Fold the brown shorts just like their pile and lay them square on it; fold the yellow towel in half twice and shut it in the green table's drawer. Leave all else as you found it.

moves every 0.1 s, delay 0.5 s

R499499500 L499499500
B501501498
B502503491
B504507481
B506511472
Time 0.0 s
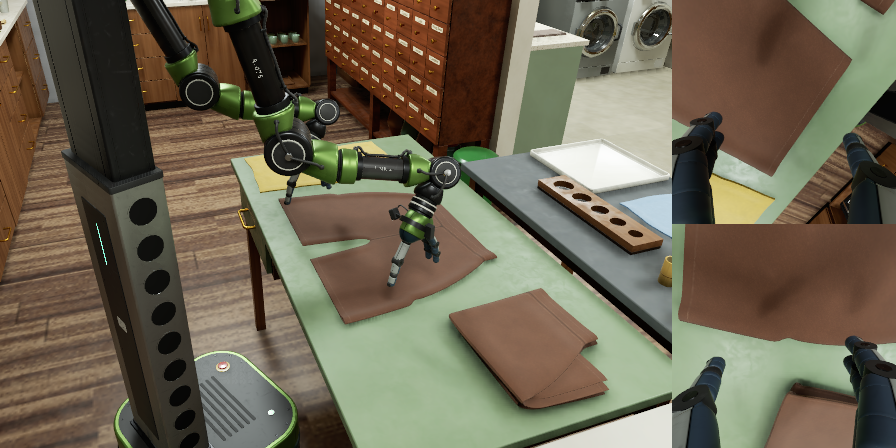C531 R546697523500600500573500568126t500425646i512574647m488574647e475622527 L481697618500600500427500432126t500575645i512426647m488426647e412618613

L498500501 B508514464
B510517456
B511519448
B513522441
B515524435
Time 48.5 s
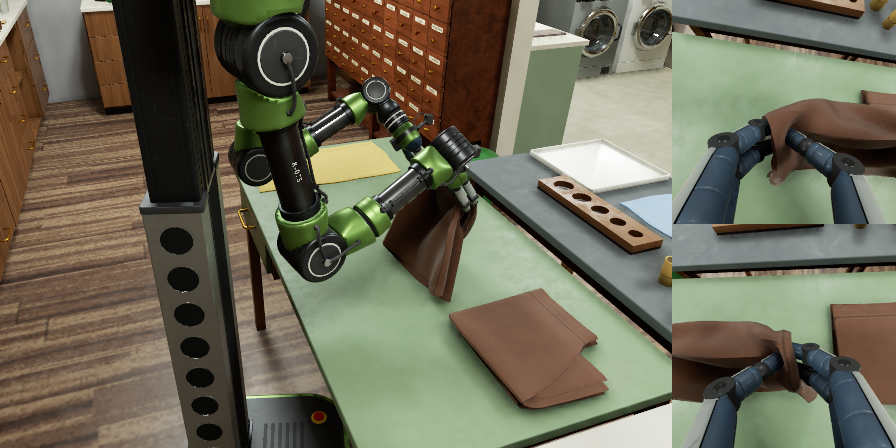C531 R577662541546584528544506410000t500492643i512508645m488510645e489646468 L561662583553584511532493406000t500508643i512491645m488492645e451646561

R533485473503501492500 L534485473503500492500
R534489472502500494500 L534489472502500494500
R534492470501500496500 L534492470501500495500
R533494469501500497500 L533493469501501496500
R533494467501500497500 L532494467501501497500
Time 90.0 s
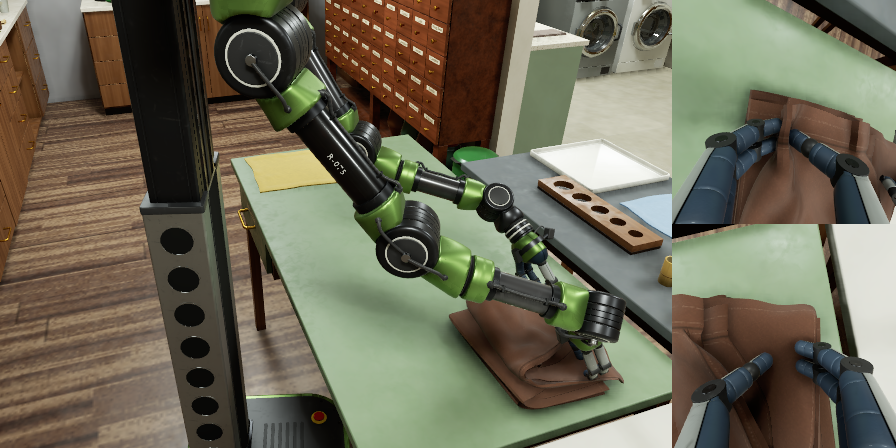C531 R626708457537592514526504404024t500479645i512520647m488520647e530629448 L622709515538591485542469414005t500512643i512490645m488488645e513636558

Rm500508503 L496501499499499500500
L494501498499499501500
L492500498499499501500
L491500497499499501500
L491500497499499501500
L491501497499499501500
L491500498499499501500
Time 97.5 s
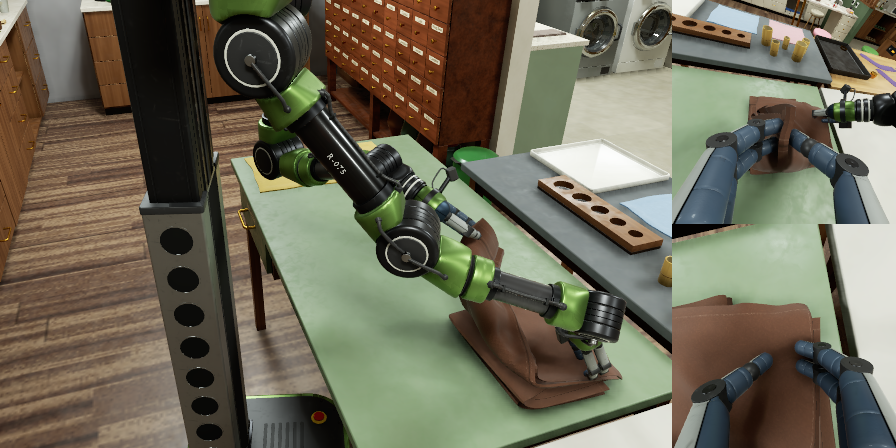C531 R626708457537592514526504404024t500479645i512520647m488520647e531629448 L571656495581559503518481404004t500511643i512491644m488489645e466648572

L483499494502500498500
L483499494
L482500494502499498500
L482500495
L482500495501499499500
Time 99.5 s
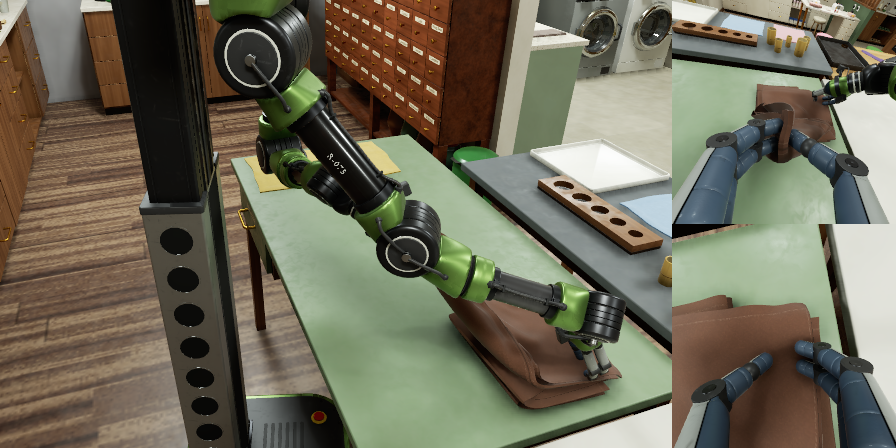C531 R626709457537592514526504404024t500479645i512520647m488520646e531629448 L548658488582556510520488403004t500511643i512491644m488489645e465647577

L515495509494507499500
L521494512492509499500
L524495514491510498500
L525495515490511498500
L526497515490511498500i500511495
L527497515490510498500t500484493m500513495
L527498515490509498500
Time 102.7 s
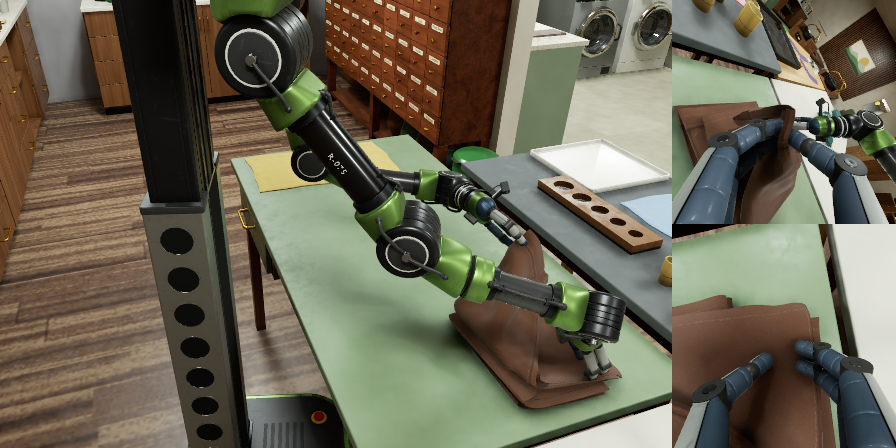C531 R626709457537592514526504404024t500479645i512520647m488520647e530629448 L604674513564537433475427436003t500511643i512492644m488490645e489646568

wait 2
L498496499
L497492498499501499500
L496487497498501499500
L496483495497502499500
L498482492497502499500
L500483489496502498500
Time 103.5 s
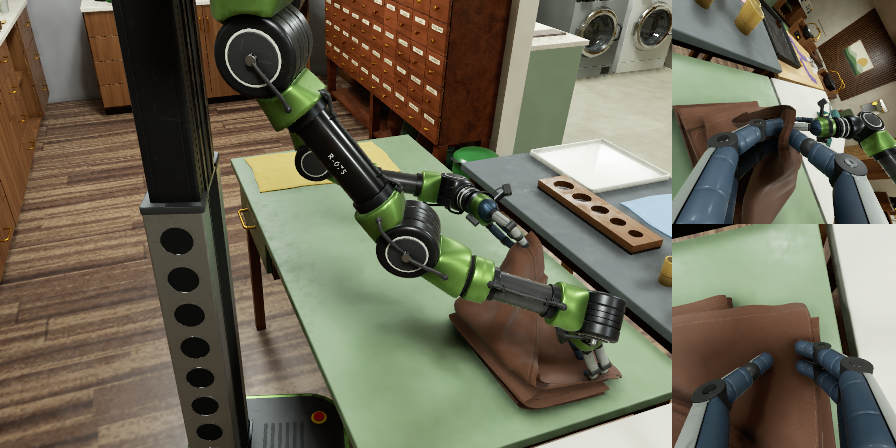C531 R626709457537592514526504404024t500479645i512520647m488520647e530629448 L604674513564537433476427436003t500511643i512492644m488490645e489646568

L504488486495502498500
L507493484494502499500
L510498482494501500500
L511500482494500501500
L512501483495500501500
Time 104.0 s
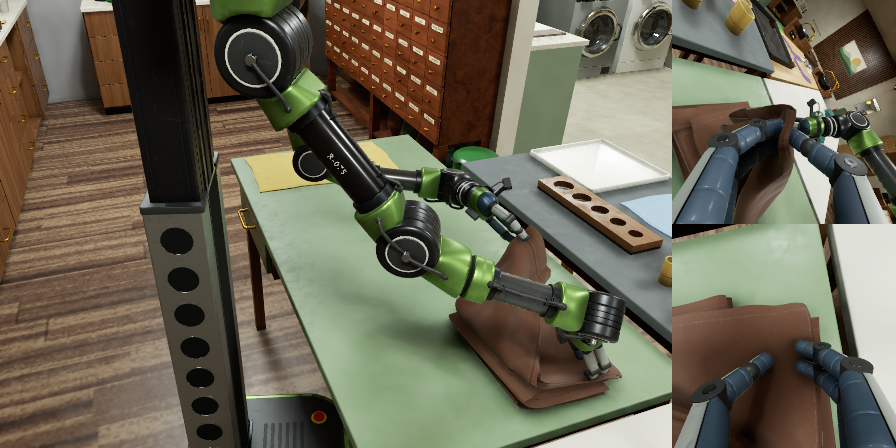C531 R626708457537592514526504404024t500479645i512520647m488520647e530629448 L603669511563534430473425439003t500511643i512492644m488490645e488646568

L512501483495500501500
L513502484496500500500
L514503484496500500500
L514503484496500500500
L513503485497500501500
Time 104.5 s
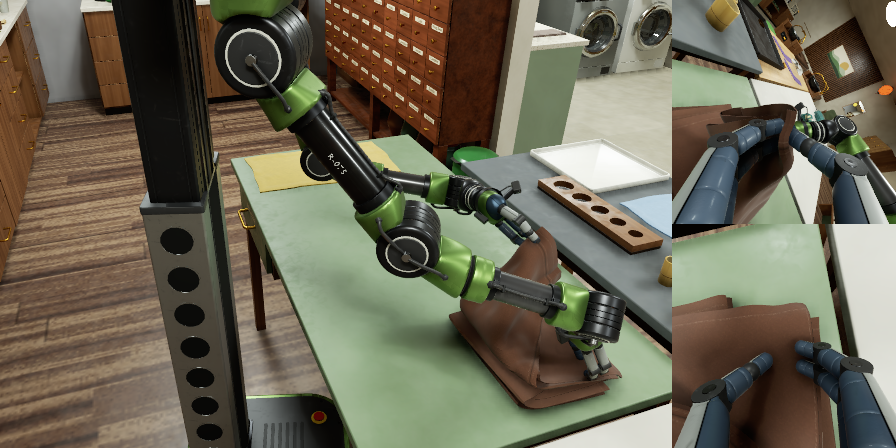C531 R626709457537592514526504404024t500479645i512520647m488520647e530629448 L607666504562528427472421446003t500511643i512492644m488490645e493645566

L511503487497499501500
L508502490
L505501494
hold
hold
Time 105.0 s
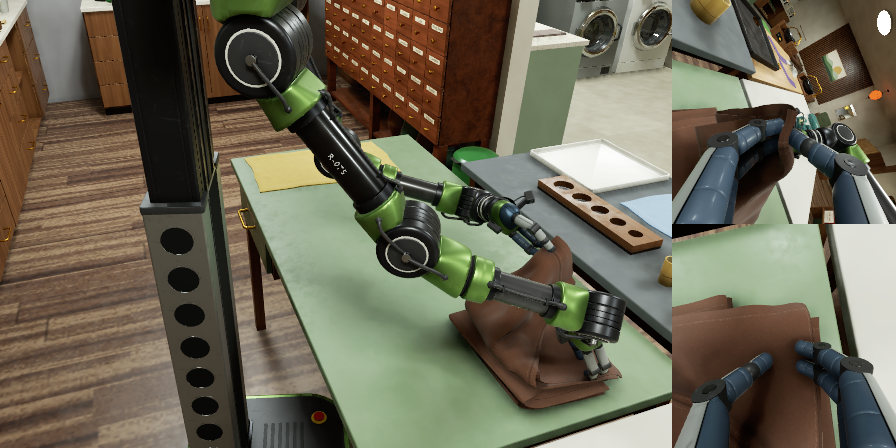C531 R626709457537592514526504404024t500479645i512520647m488520647e530629448 L613668497562523425472417451002t500511643i512492644m488490645e502642563

hold
hold
hold
hold
hold
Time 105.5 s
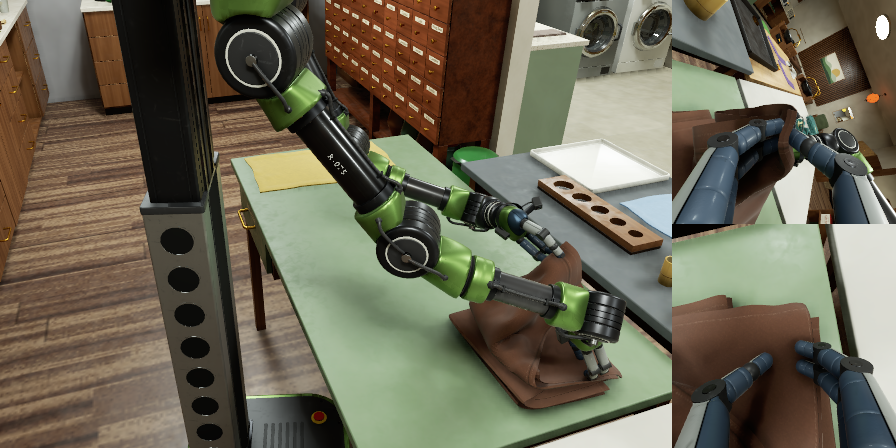C531 R626708457537592514526504404024t500479645i512520647m488520647e530629448 L616668493562523425473416453002t500511643i512492644m488490645e507639561

L499501501502499501500
L500503501504498502500
L499505503508496504500
L499506504510495505500
L499507506512494505500
L500507507512493506500
L500508508513493506500t500484492
L500508509513493506500
L500507510513493506500
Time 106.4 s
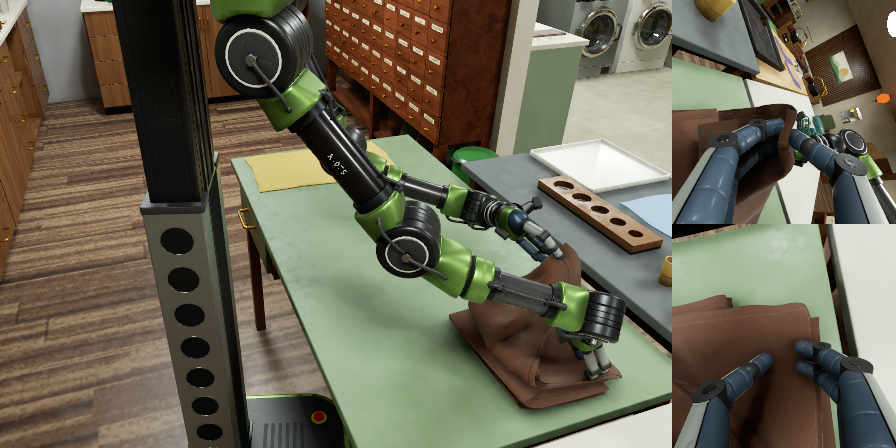C531 R626708457537592514526504404024t500479645i512520647m488520647e530629448 L616670494564531430479419445002t500511643i512492644m488490645e503641561

L500506510512493506500
L499506511512493507500
L499506511512493508500
L500505513512493508500
L500505514512493508500
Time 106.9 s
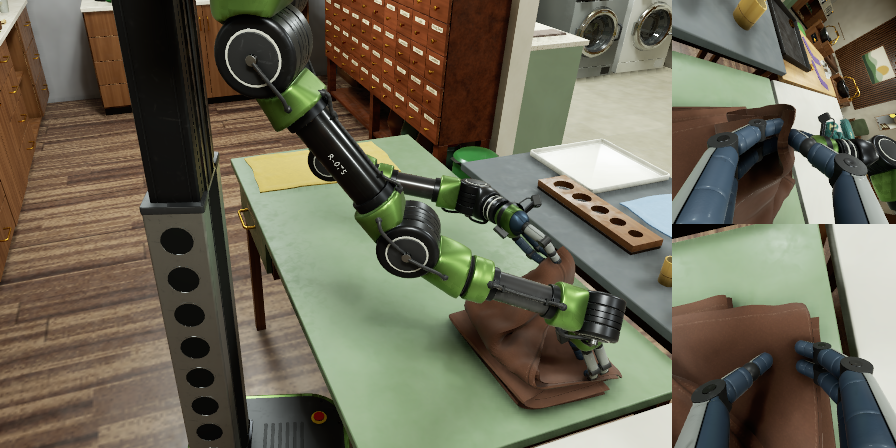C531 R626708457537592514526504404024t500479645i512520647m488520647e530629448 L616674498567549444491430429002t500510643i512492644m488490645e498643562

L500506515512493507500
L499506515512492507500
L500507515512492507500
L500507514512493508500
L501507513511493508500
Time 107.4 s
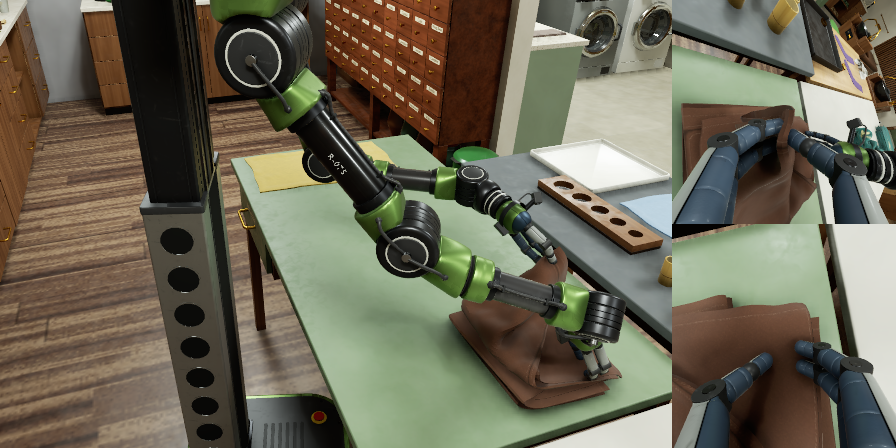C531 R626709457537592514526504404024t500479645i512520647m488520647e530629448 L616677502565564459505442418002t500510643i512492645m488490645e495644562

L501509512510494508500
L501511511507495507500
L502512511505496507500
L502514511504497507500
L503515510504497507500
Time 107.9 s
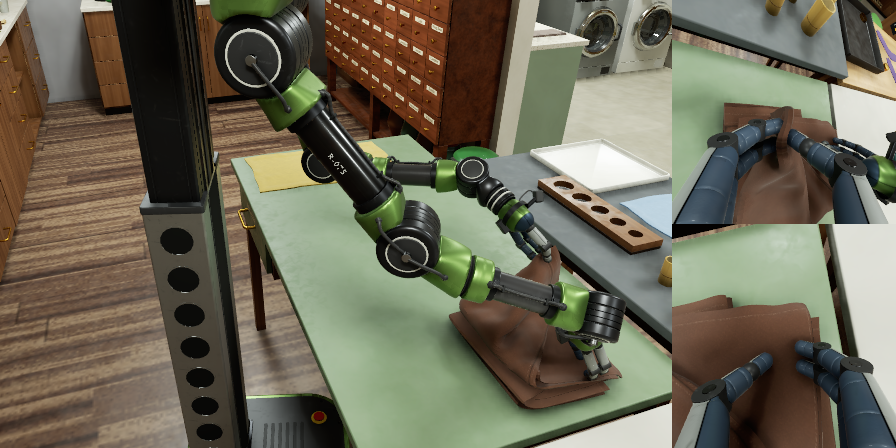C531 R626708457537592514526504404024t500479645i512520647m488520647e530629448 L616680509561576478520459411002t500509642i512492645m488490645e495644561

L502516509503497507500
L503515507503497506500
L502514506503498505500
L502511504502499504500
Rm500509503
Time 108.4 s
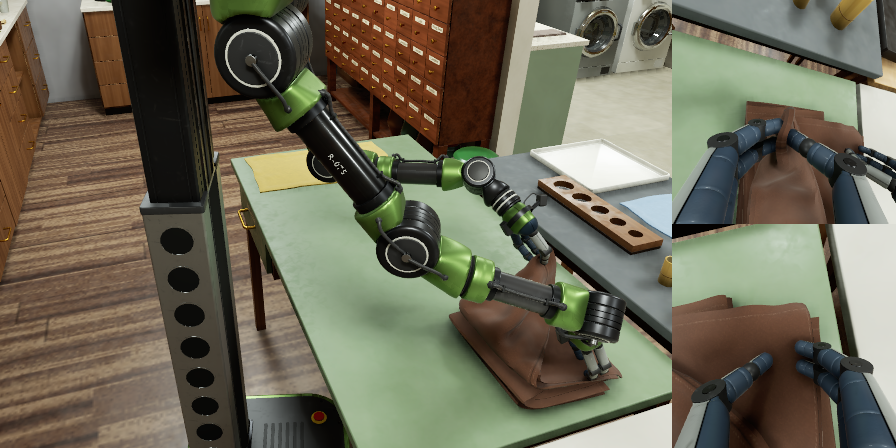C531 R626708457537592514526504404024t500479645i512520647m488520647e530629448 L617687515552585491530471409002t500509642i512492645m488490645e499642560

hold
hold
hold
L499502502
L499504503499500501500
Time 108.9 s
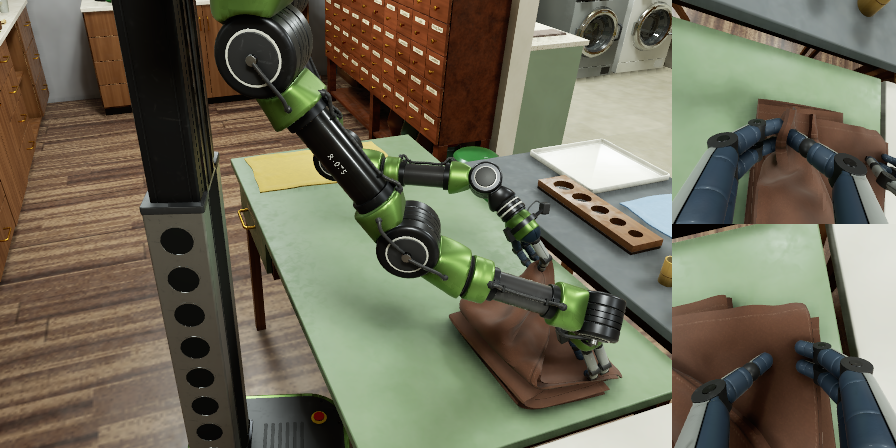C531 R626708457537592514526504404024t500479645i512520647m488520647e530629448 L617692517547588495534477409002t500509642i512492645m488490645e502641560

L499506506498500501500
L499507507497500501500
L499509508497500501500
L499510508496501502500
L499510508496501502500
L500510508496501502500
L500511507496501502500
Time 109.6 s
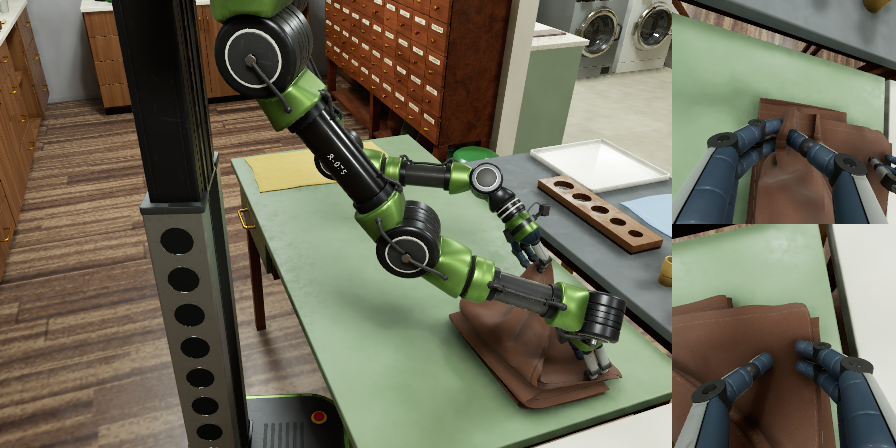C531 R626708457537592514526504404024t500479645i512520647m488520647e530629448 L617694518546589494535476409002t500509642i512492645m488490645e503641560

L501511506495502502500
L501512504493502502500
L502512503491502501500
L504512502489503500500
L505511502488503499500
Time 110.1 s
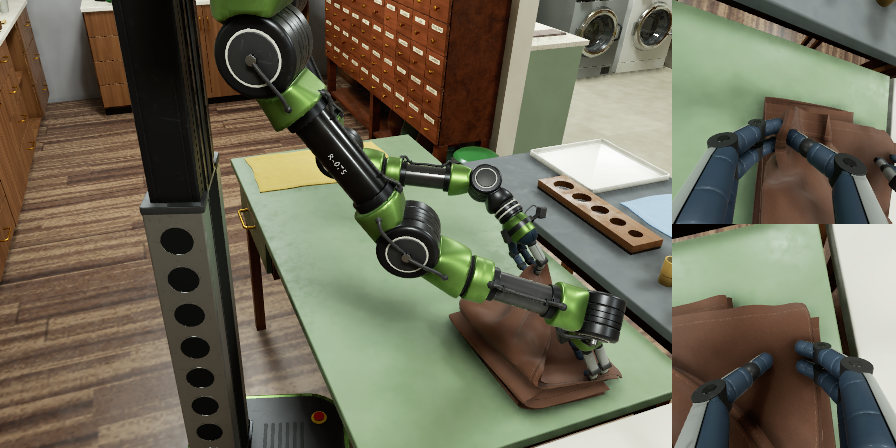C531 R626708457537592514526504404024t500479645i512520647m488520647e530629448 L617698521543589489534472410002t500509642i512492645m488490645e503641562

L504509500489503499500
L503506500492502499500
L502503499495501499500
hold
L500500500499500500500
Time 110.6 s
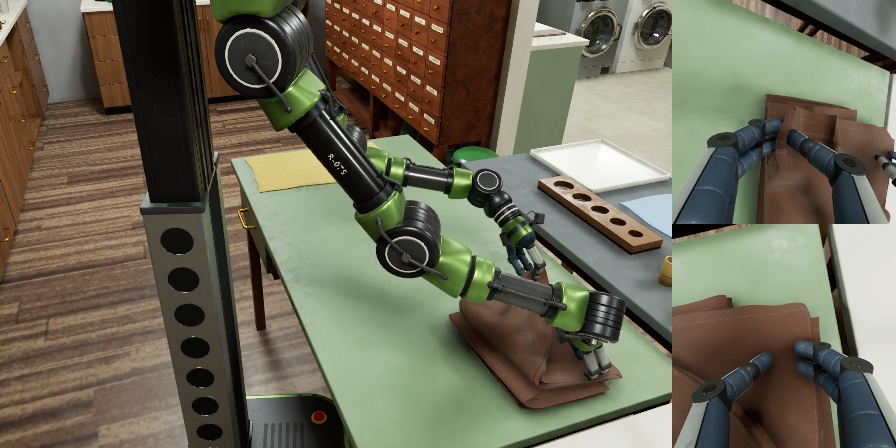C531 R626708457537592514526504404024t500479645i512520647m488520647e530629448 L618703523541588477532463413002t500509642i512492645m488490645e506640563

hold
Rm500508503
R498503500t500499500i500501500m500509503
R498499501 L500500500498500499500
R498493501t500497500i500502500m500512503 L500500501496501498500
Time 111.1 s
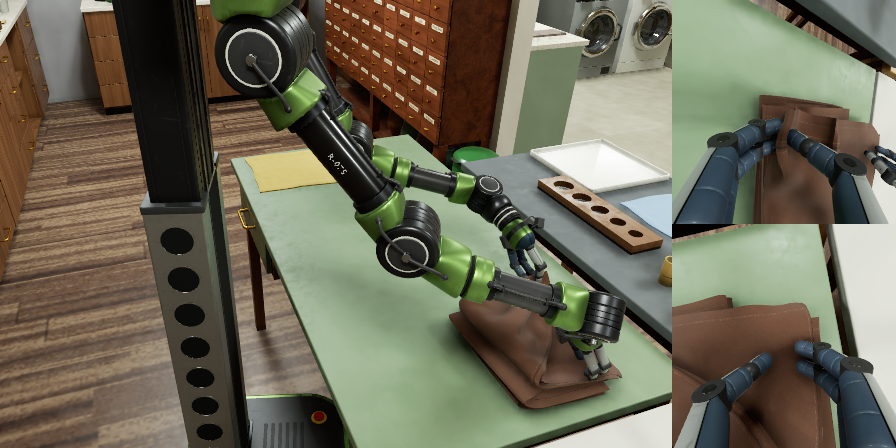C531 R626708457537592514526504404024t500479645i512520647m488520647e530629448 L619706522541585466529453417002t500509642i512492645m488490645e510638565

R498484502i500502500 L499500501492502496500
R498476504t500497500i500503500m500511501 L498499501490502495500
R497475512503501501500m500503500 L498499501489501494500
R498479519505502501500m500496498 L498498502489501494500
R498486525507502501500t500499500m500493498 L498499502491500495500
R500490529506502501500t500499500i500501500m500494498 L499499502493500496500
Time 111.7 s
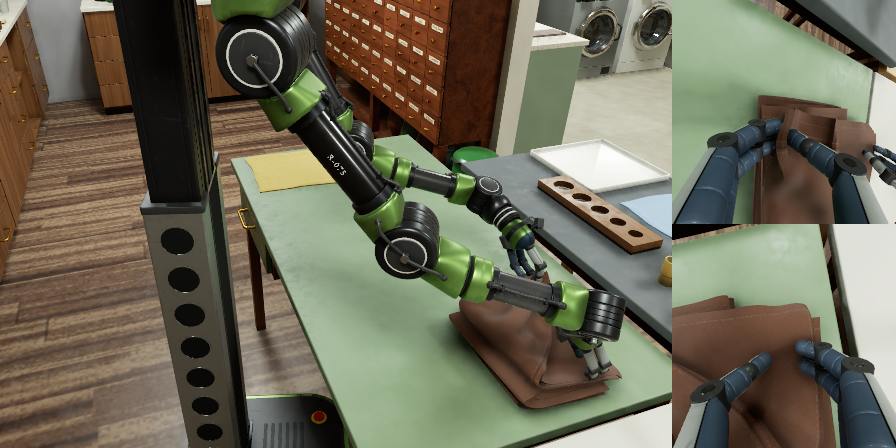C531 R626707458536592514526505404031t500477645i512522647m488528649e529630448 L620706522542582462527449419002t500509642i512492645m488490645e510638565

R501492531506502501500 L499499501494500497500
R501493531505502500500t500499500i500501500 L500499501495500497500
R500494531505501500500 L499499500496500497500
R499495530504501500500t500499500i500501500m500501500 L498499500496500497500
R499495530504501501500 L498499501496500498500
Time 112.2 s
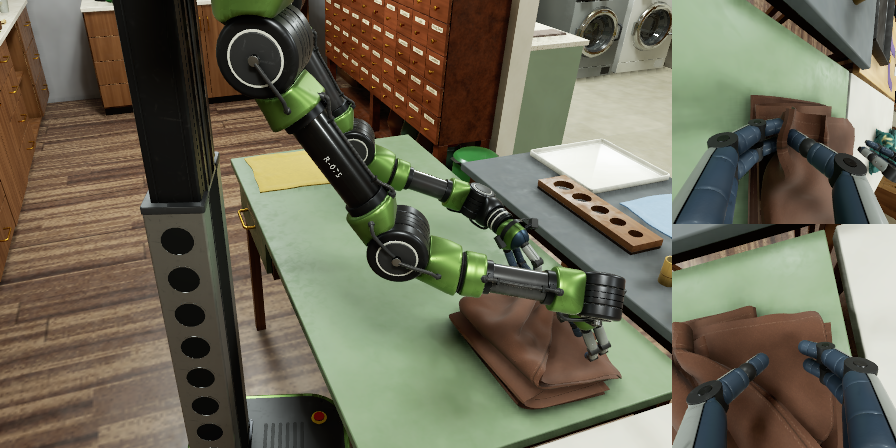C531 R626699465535591520524511404034t500475645i512524647m488526647e526632451 L619705522548573450522436427002t500509642i512492644m488490645e511638567

R500495530505501501500t500499500i500502500 L498499501495500498500
R500496531505502501500i500501500 L499499500495501497500
R500496531506502500500t500499500i500501500m500501500 L499500500495501497500
R498498531506502500500t500499500 L499499500495501497500
R497501529505501500500 L498499501495500498500
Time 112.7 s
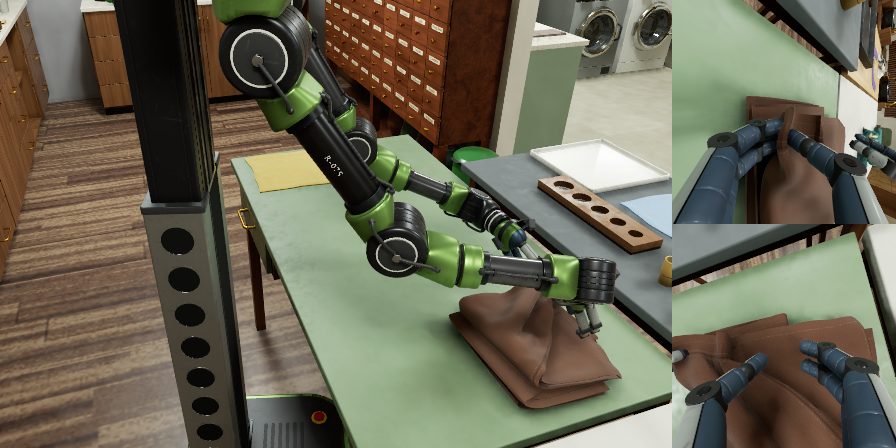C531 R626697477535590524522517404035t500473645i512525647m488526647e526633454 L620705522550568446519430431002t500510642i512492644m488490645e512637567

R496509526503501500500 L498499501
R496515521
R497518514
R498516507
R499510503
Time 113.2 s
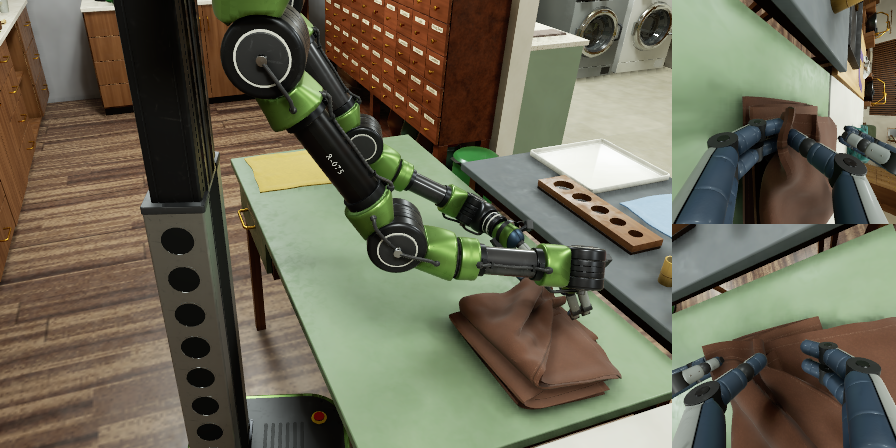C531 R627695491535589530519525405037t500472646i512526647m488527647e525633458 L620705522552562441516425436001t500510643i512492644m488490645e516635568

L499499500500500499500
R499500500
hold
hold
hold
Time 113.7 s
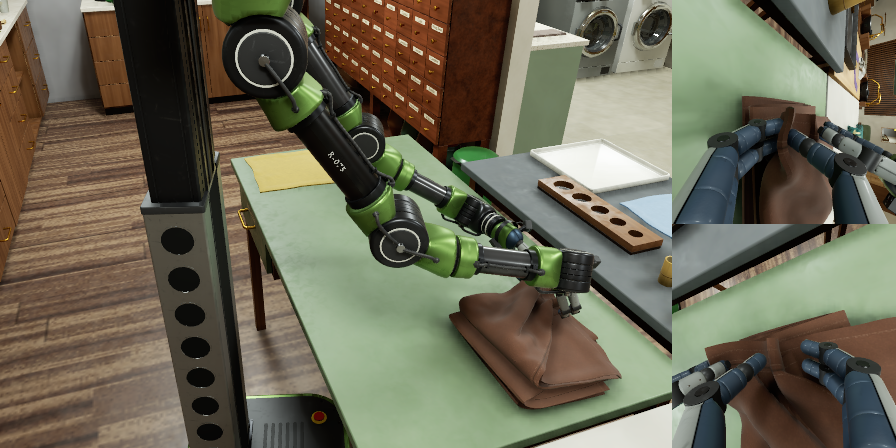C531 R626702498535588532518527405038t500472646i512526647m488527647e526632461 L620705523552560440516423438001t500510643i512492644m488490645e517635568

hold
L498498500
L497498500
R499499499
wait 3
R498499502498500500500
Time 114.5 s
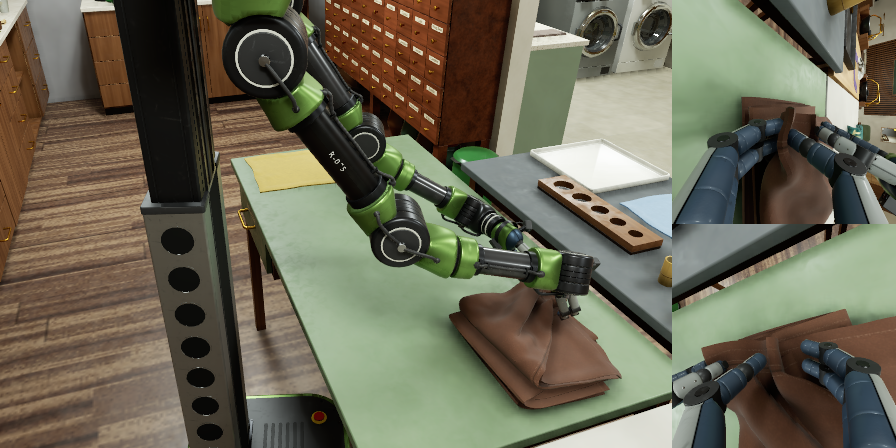C531 R626702498535588532518527405038t500472646i512526647m488527647e526632461 L620705522553560440515423438001t500510643i512492644m488490645e517635568

R497499504496500501500
R496500506492501501500
R496501506490501501500
R497504505491501501500
R498506503493500501500
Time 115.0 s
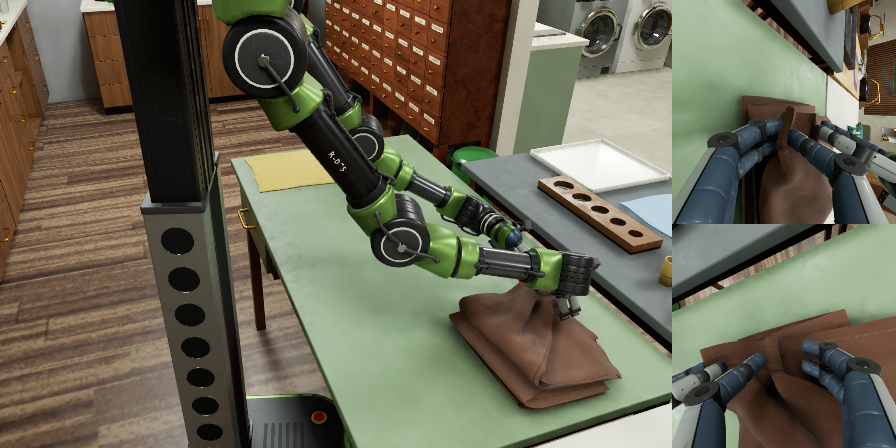C531 R626703498535588532518527405038t500472646i512526647m488527647e527632461 L619705522553560440515423438001t500510643i512492644m488490645e516635568

R498507502
R499507500
R499506499
R499504500
R499502500
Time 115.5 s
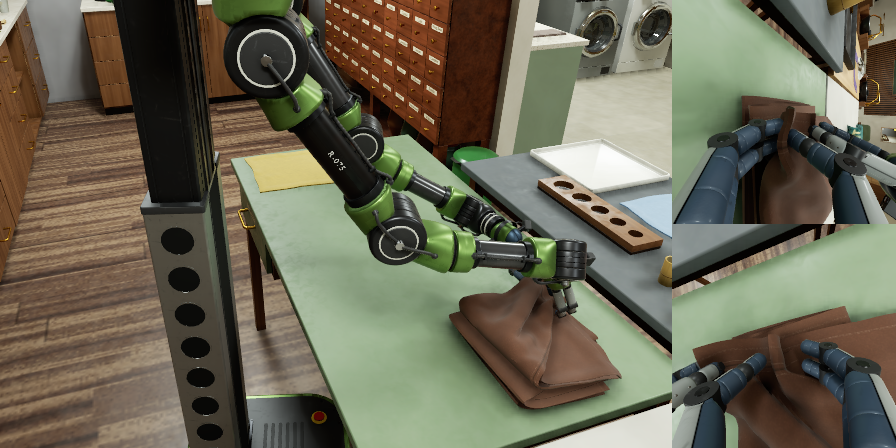C531 R625704500534592520517515403038t500472646i512526647m488527647e526633464 L619705523553560440515423438001t500510643i512492644m488490645e516635568

hold
hold
Rt500501500i500499500m500499500
Rt500504499i500496499m500496499
Rt500508498i500493498m500493498
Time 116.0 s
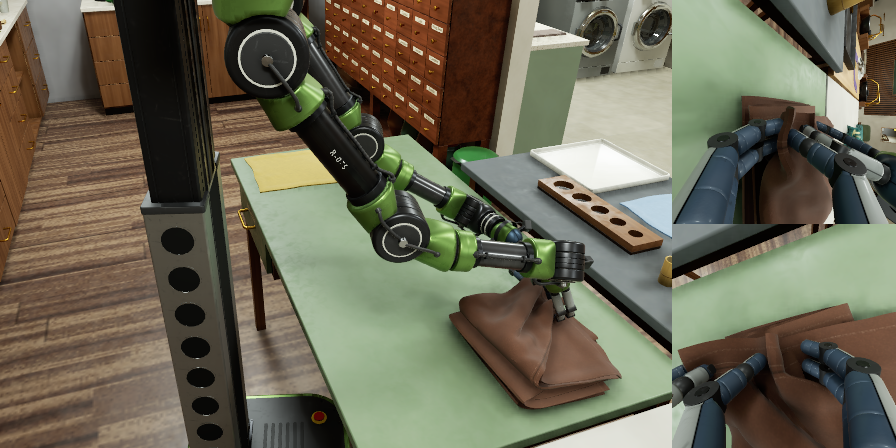C531 R625707500533592519517514403038t500472646i512526647m488527647e527632464 L619705522553560440515423438001t500510643i512492644m488490645e516635568

Rt500509498i500493498m500493498
Rt500508498i500493499m500493499
Rt500507498i500493499m500493499
Rt500507498i500493499m500493499
hold
Rt500505499i500496499m500495499
Rt500503500
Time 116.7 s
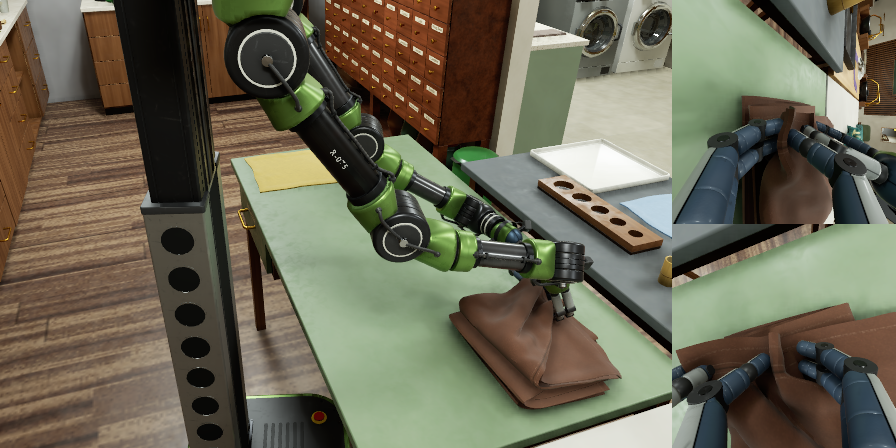C531 R625707500533592519517514403026t500479644i512521645m488522645e527632464 L619705522553560440515423438001t500510643i512492644m488490645e516635568

R499500500t500503500i500497500m500496500
Rt500504499i500496499m500496499
Rt500503500i500496500
Rt500501501i500498500m500498500
hold
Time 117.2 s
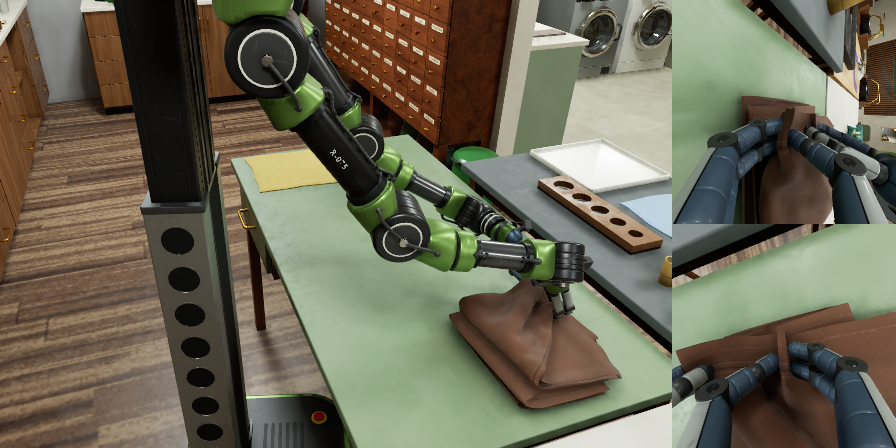C531 R625707500533592519517514403009t500487642i512513644m488514644e527632464 L619705522553560440515423438001t500510643i512492644m488490645e516635568

Rt500502500i500497500m500498500
Rt500504498i500496499m500496499
Rt500507497i500494498m500494498
Rt500509496i500492497m500492497
Rt500513494i500489496m500489496
Rt500514493i500488495m500489495
R498500500m500489495
Rt500514493m500489495
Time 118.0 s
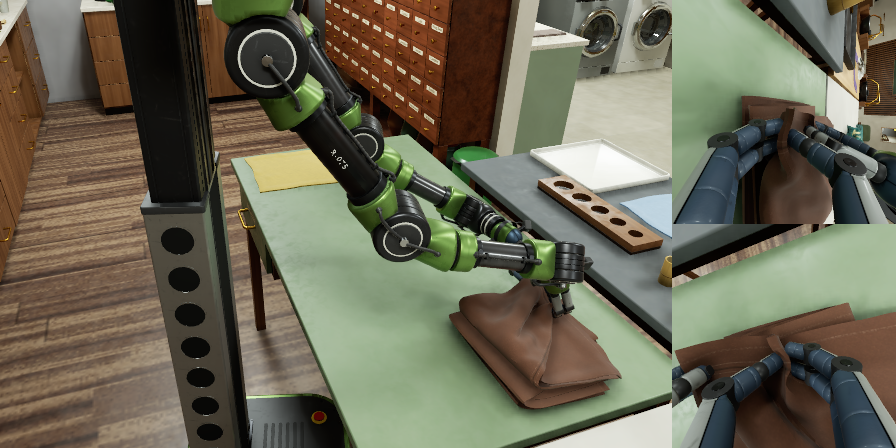C531 R625707500533592519517514403001t500491642i512509645m488509644e527632464 L619705522553560440515423438001t500510643i512492644m488490645e516635568

hold
R499499500
Ri500488495
R499498500
R499496499
R499493498
R500491497
R500491497
R500490497
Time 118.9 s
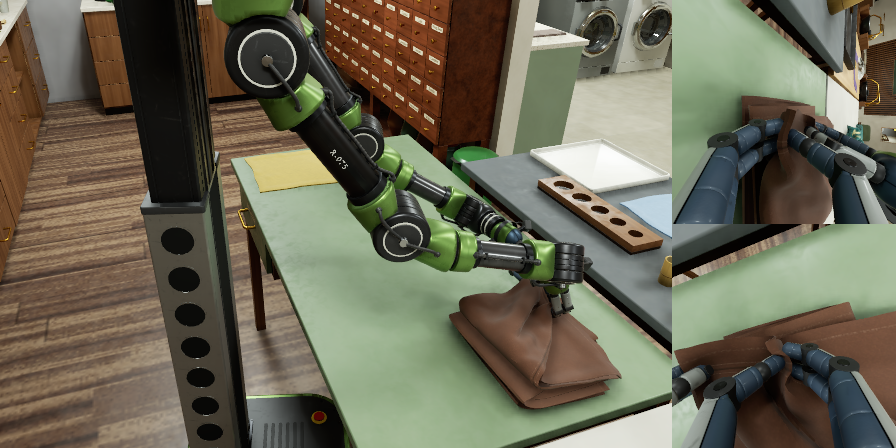C531 R625707500533592519517514403000t500493642i512507644m488507644e527632464 L619705522553560440515423438001t500510643i512492644m488490645e516635568

R499491497
R499493498
hold
hold
hold
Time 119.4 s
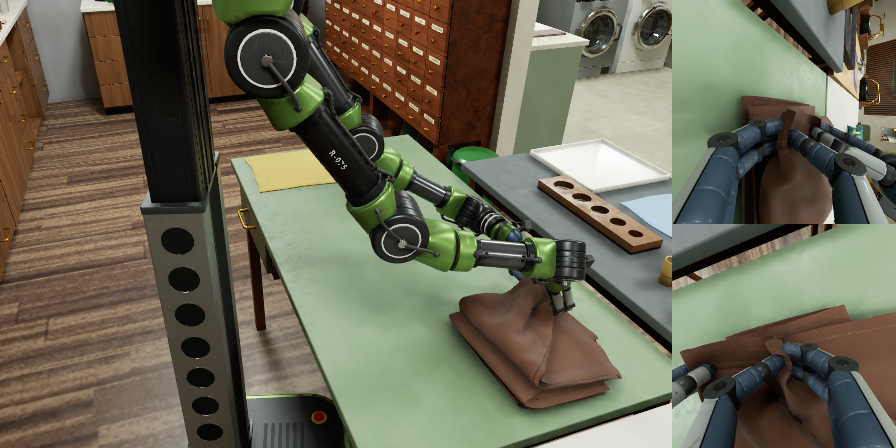C531 R625705499533592519517514403000t500493642i512507644m488507644e526632463 L619705522553560440515423438001t500510643i512492644m488490645e516635568

R500498499501501499500 L499496499
R501496497502501499500 L499494498501499500500
R502494494504501498500 L500491496502499500500
R502493491505501498500 L500489495503498499500
R503494489507501497500 L501488493504498499500
R505494488508501496500 L502489492504497499500
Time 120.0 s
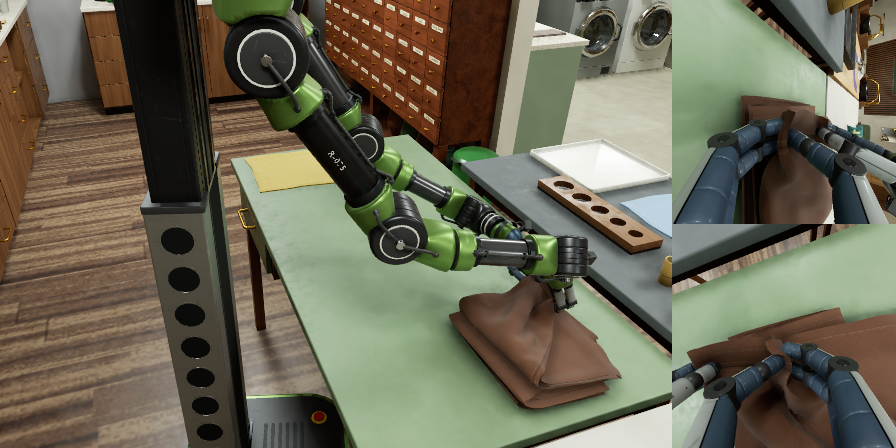C531 R625703498533592519517514403000t500493642i512507644m488507644e525633463 L619705522553560440515423438001t500510643i512492644m488490645e516635568

R506496487508501496500m500488495 L502492491504497499500
R506498486508501497500 L503495491503497499500
R506501486508500497500 L503499491502498499500
R507502487508500497500 L504502491502498499500
R507504488508500496500t500515493 L504504491501497500500
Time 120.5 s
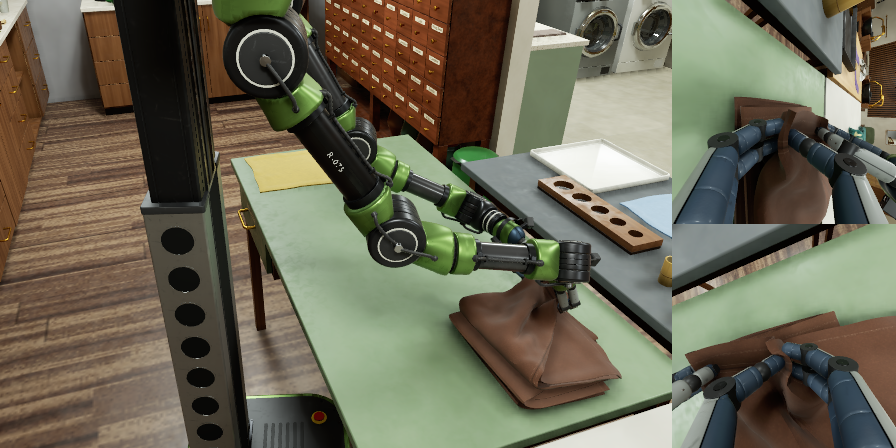C531 R627701496536590524516519403000t500493642i512506644m488507644e525633461 L620702521554561443516425435001t500510643i512492644m488490645e512638567

R506505488508501496500 L503505492501497500500
R503508491506501497500 L501507495501497500500
R501509495504500498500 L500509499
R500509499 L498510501t500484492
R499507500t500516492i500489495 L498508503
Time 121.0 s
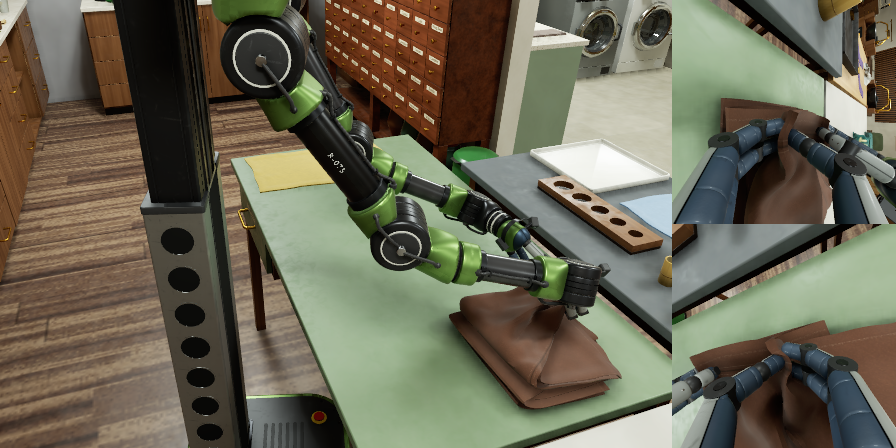C531 R629701491540585535517531406000t500492642i512506644m488507644e527632457 L622701516557563447517428433001t500510643i512493644m488490645e510638565

R499504501
hold
hold
Rm500488495 L498500501
hold
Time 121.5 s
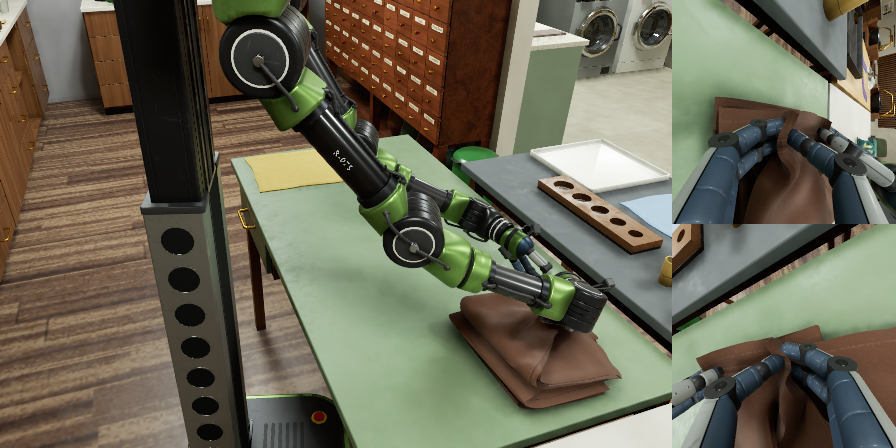C531 R631704488543580542518538409000t500492643i512506644m488507644e533628455 L623704514558564450519429432001t500510643i512493644m488490645e513637564

hold
R500498498 L498498502
R500497497t500510495i500494497m500493497 L498497503t500490495i500506497m500508497
R501497496t500499500i500503500m500503500 L498497504t500501500i500497500m500499500
R501497496t500492503i500509502m500508502 L498496504t500508502i500490502m500493501
R501497496t500487503i500514502m500513502 Lt500511503i500487503m500490502
R500497497t500490503i500510502m500509502 L497496503t500510502i500489502m500490501
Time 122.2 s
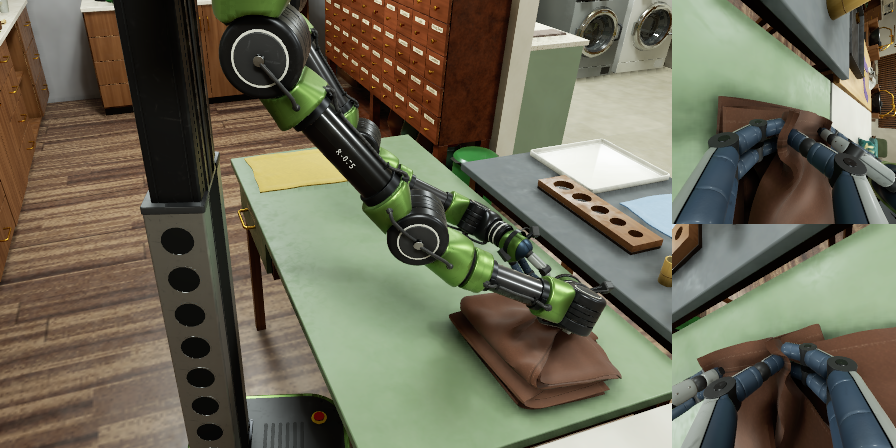C531 R631706489543580542518538409000t500492643i512506644m488507645e534627455 L623706514558564450520429432001t500510643i512493644m488490645e514636563

R499497497t500491501i500510501m500509501 Lt500508501i500492501m500492501
R499497497t500497500i500504500m500504500 L497496503t500504500m500496500
R500497495t500497500i500504500m500504500 L497497506m500498500
R500497493500501499500t500498500i500503500m500503500 L495497511t500502500i500498500m500498500
R501496488499501499500t500497500i500503500m500503500 L493496517i500498500m500498500
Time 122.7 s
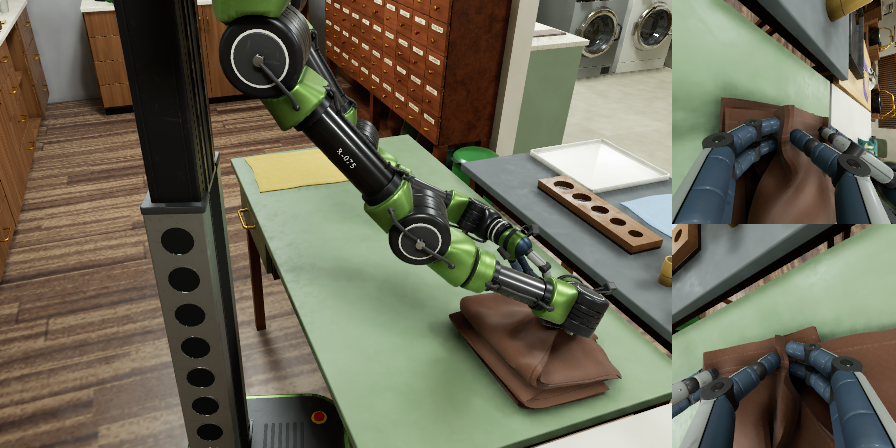C531 R632705487544580542518538409011t500485645i512513646m488513646e534626454 L623705515558564450520429432014t500516645i512485646m488485646e513637564

R500494484499501498500i500503500m500503500 L490495520t500503500i500497500m500496500
R500490481498501498500t500497500i500503500m500503500 L488492521m500497500
R498488480498501497500i500503500m500503500 L487489518501500500500t500502500i500498500
R497486482495501496500t500498500 L488488512506499499500
R495486486493499495500t500498500 L490487506512498498500t500501500i500498500m500499500
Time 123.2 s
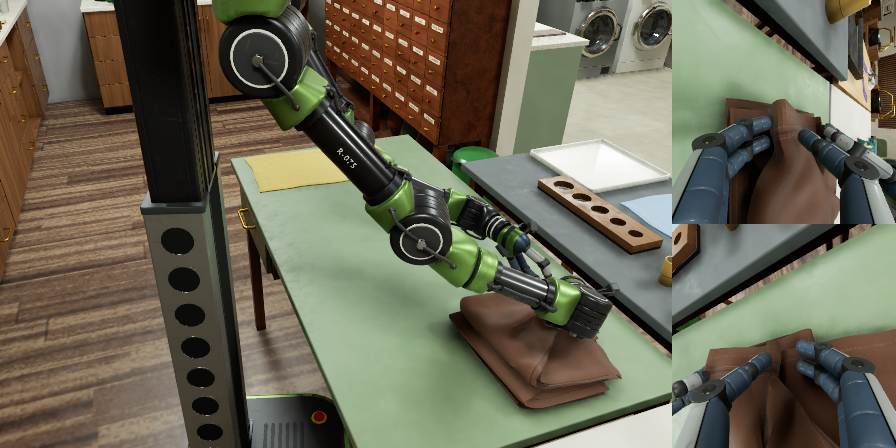C531 R633705485544580542518538409029t500477646i512522647m488522647e534626453 L622704518559564450520429432030t500525646i512477647m488477646e509639566

R494484489491498494500i500501500 L490484501517497498500
R492482489491498494500i500501500m500501500 L489481499518496498500t500501500m500499500
R490480489491498494500 L488479498518495497500m500499500
R489478489491498494500i500501500m500501500 L487478497517496497500t500501500m500499500
R488477489491498494500 L486477496517496497500
